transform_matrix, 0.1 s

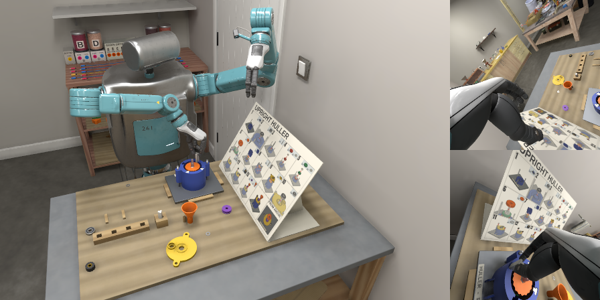R 396 104 152, 0 0 -100, 66 75 0, 3, tips 15 33 124, 16 57 126, 7 44 64. L 520 262 449, 0 1 -100, -86 50 0, 68, tips 15 -5 124, 23 -88 126, 7 -88 125. Base. Camera 1429 -210 881, -77 32 -55, 38 93 1
right matrix: -0.754 0.657 -0.002 0.396 0.657 0.754 -0.002 0.104 0.001 -0.003 -1.000 0.152; gripper: 0.003; thumb: 0.015 0.033 0.124; index: 0.016 0.057 0.126; middle: 0.007 0.044 0.064
left matrix: -0.502 -0.865 -0.002 0.520 -0.865 0.502 0.005 0.262 -0.004 0.004 -1.000 0.449; gripper: 0.068; thumb: 0.015 -0.005 0.124; index: 0.023 -0.088 0.126; middle: 0.007 -0.088 0.125
base: 0.000 0.000 0.000

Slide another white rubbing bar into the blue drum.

right matrix: -0.753 0.658 -0.001 0.396 0.658 0.753 -0.004 0.104 -0.002 -0.003 -1.000 0.147; gripper: 0.000; thumb: 0.016 0.043 0.122; index: 0.018 0.046 0.122; middle: 0.007 0.044 0.063
left middle: 0.007 -0.087 0.125
